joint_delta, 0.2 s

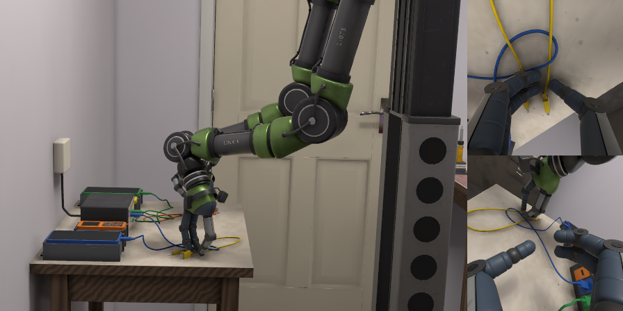R joints 13 5 66 41 -107 -67, 433 -91 913, 16 96 -22, 75 3 66, 23, tips 0 -21 129, 12 19 131, -12 19 130. L joints -25 6 73 -18 -114 -29, 410 96 837, 2 -2 -100, -62 79 -3, 11, tips 0 14 145, 12 -14 147, -12 -14 147. Torso joints 788. Base. Camera 393 1727 1347, -4 -98 -17, -100 3 3

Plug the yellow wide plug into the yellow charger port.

R500500500500500500500t500501500i500499500m500500500 L499500496501503502492t500497501i500505500m500505500 B500500500
